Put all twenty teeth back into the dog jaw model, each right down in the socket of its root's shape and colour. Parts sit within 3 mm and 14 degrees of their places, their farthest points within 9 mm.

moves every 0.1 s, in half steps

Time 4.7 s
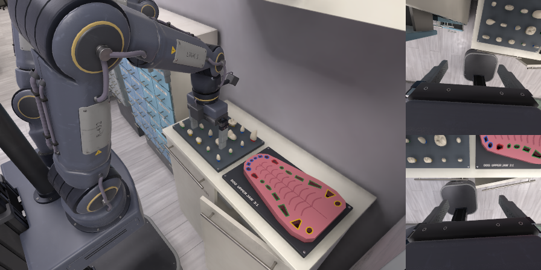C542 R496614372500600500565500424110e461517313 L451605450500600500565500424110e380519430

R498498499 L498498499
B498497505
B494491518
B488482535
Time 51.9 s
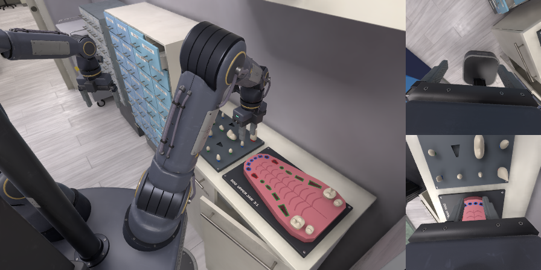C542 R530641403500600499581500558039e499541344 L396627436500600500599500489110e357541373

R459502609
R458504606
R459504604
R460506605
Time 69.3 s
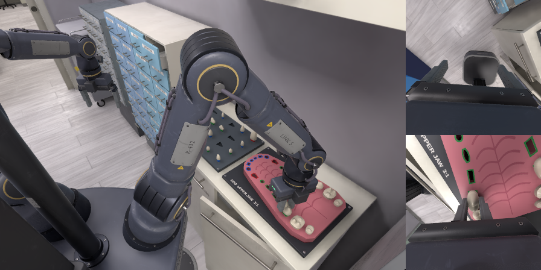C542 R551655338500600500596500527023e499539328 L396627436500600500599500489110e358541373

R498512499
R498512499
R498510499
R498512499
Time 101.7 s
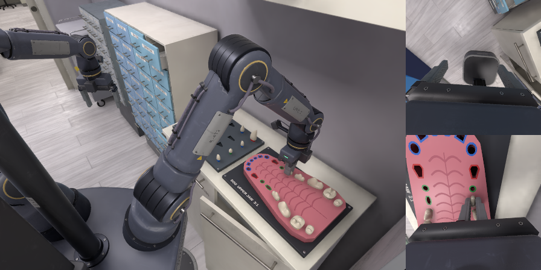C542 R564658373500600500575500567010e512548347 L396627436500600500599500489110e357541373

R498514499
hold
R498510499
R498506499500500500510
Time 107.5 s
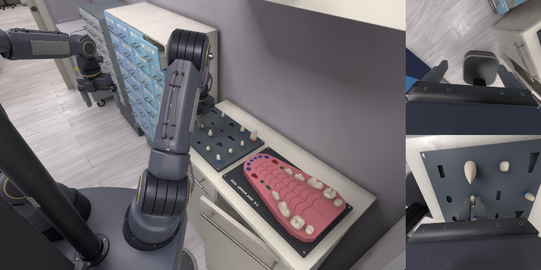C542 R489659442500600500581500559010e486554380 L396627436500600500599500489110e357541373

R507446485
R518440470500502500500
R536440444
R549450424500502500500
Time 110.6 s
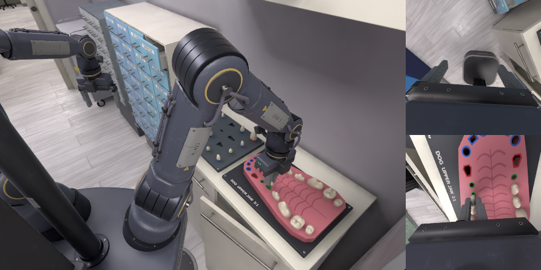C542 R544652359500600500586500550010e497539327 L396627436500600500599500489110e357541373

hold
R499502497
R499506497500502500500
R499508497
R499508497
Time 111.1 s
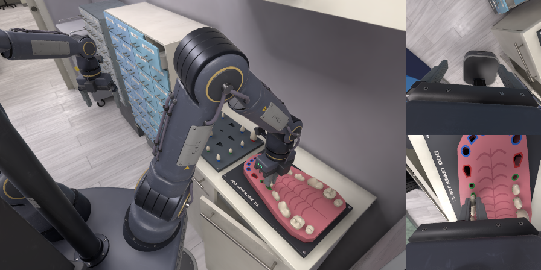C542 R544653358500600499587500549010e498539328 L396627436500600500599500489110e357541373

R499508497
R499510497
R498510499
R498510499
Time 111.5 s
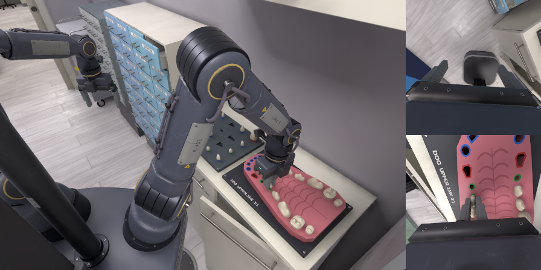C542 R544655358500600499587500549010e499539330 L396627436500600500599500489110e357541373

R499510497
R499510497
R498510499
R498510499
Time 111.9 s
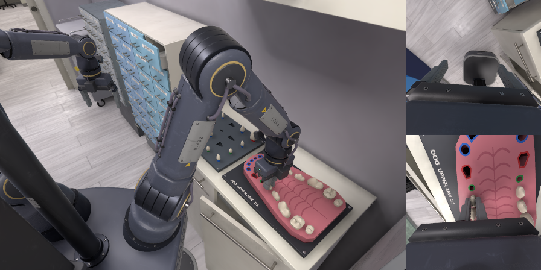C542 R544658358500600499587500549010e500539332 L396627436500600500599500489110e357541373

R499510497
R499510497
R499512497
R499516497
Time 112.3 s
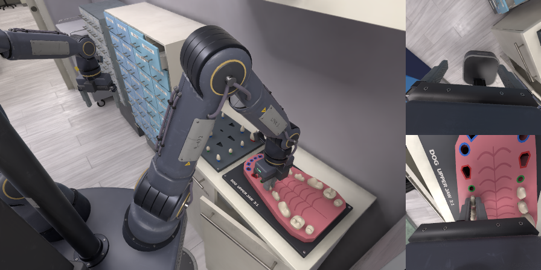C542 R544658358500600500587500549010e500540334 L396627436500600500599500489110e357541373

hold
R499512497
R499508497500500500510
R499502497
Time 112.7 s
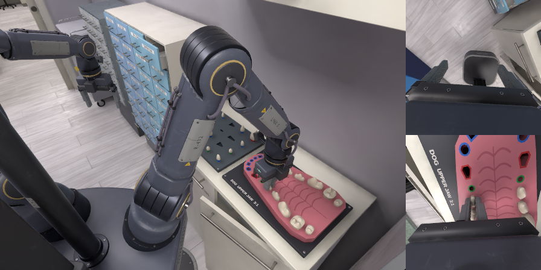C542 R544658358500600500587500549010e500540333 L396627436500600500599500489110e358541373

R499500497
hold
hold
hold
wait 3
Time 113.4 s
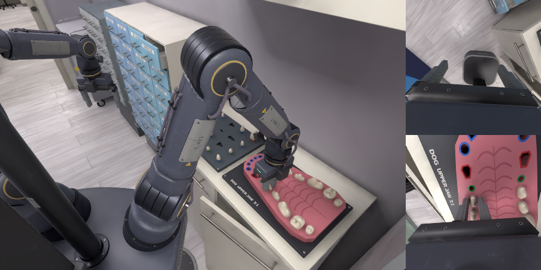C542 R544658358500600499587500549020e500540333 L396626436500600500599500489110e357541373

R498482499
R495466503503500499500
R482458517
R466458533500498500508
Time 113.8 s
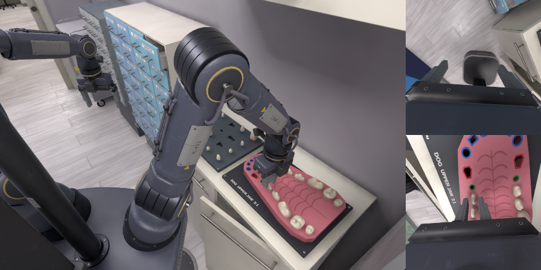C542 R542653360501600501587499549020e497539327 L396626436500600500599500489110e357541373

R447464552500496500500
R431472567500496500500
R424482576500496500500
R423488578500496500500
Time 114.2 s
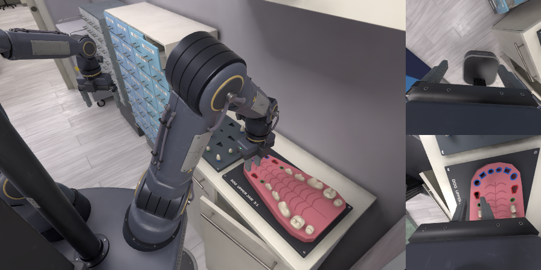C542 R530647373501600500586499552028e496538323 L396627436500600500599500489110e358541373

R421494577500494500500
R419498576
R421504579501496503500
R421508579501496503500
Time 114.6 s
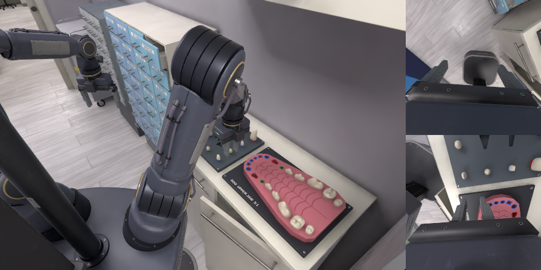C542 R514647389501600500584500554028e497538331 L396627436500600500599500489110e357541373

R424514576502496501500
R428520569502496501500e483504576
R443528557502496501500
R456536544500496500500
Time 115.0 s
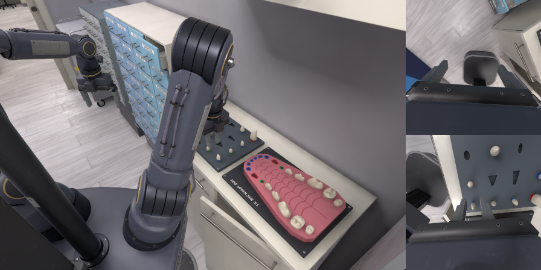C542 R499651404501600500582499557028e494539346 L396627436500600500599500489110e357541373

R473542525
R490544511502498501500
R500536500
R501524498
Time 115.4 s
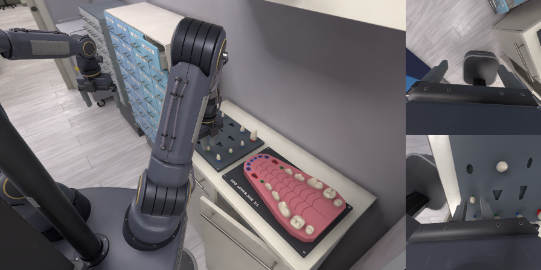C542 R496660408500600500581500558028e493542356 L396627436500600500599500489110e357541373

R499510497
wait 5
R501500498
hold
hold
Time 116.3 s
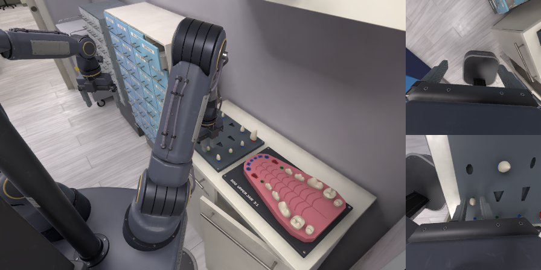C542 R496662408500600500581499558028e493542357 L396627436500600500599500489110e357541373

R501498498
hold
hold
R499498497
R497498497500500500472
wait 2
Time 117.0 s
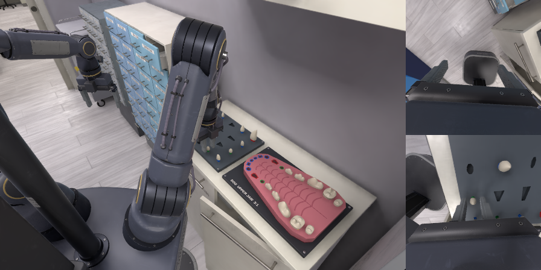C542 R496661407500600500581500558024e493542357 L396627436500600500599500489110e357541373

hold
hold
hold
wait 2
R499482497
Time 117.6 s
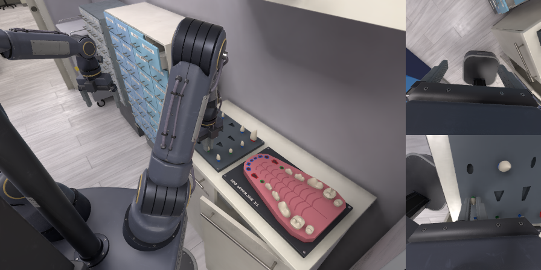C542 R496661407500600500581500558012e493542357 L396627436500600500599500489110e357541373

R501464496
R510450489500500500500
R522448478
R542448457
